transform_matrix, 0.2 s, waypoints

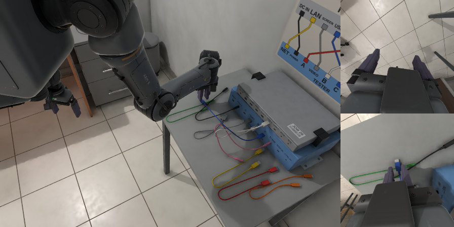R 428 -454 822, -1 0 -100, 52 -85 0, 23. L 220 119 820, 0 0 -100, 0 -100 0, 94. Base. Camera -342 -443 1604, 63 12 -77, 19 -98 1
right matrix: 0.853 0.522 -0.011 0.428 0.522 -0.853 -0.003 -0.454 -0.010 -0.003 -1.000 0.822; gripper: 0.023
left matrix: 1.000 0.000 0.000 0.220 0.000 -1.000 0.000 0.119 0.000 0.000 -1.000 0.820; gripper: 0.094
base: 0.000 0.000 0.000

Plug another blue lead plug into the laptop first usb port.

right matrix: 0.853 0.522 -0.004 0.428 0.522 -0.853 -0.003 -0.454 -0.005 0.000 -1.000 0.804
left matrix: 1.000 0.000 0.001 0.220 0.000 -1.000 0.000 0.120 0.001 0.000 -1.000 0.820
